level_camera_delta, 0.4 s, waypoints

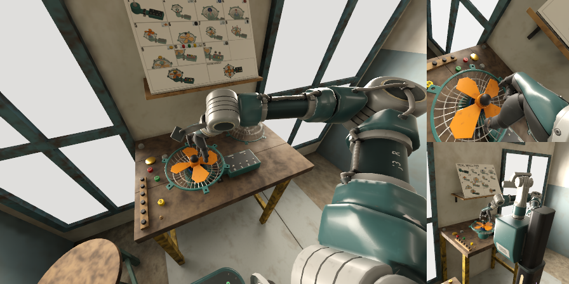R -60 346 350, -1 100 1, -61 -1 79, 55, tips 15 0 124, 15 95 126, 6 43 74, -10 40 66, -21 39 60. Base. Head -21 43. Camera 499, -1 66 75, 100 2 0

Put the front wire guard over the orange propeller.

R563507579497502505486t500510500i500490499m500500500r500500500l500500500 B500500500
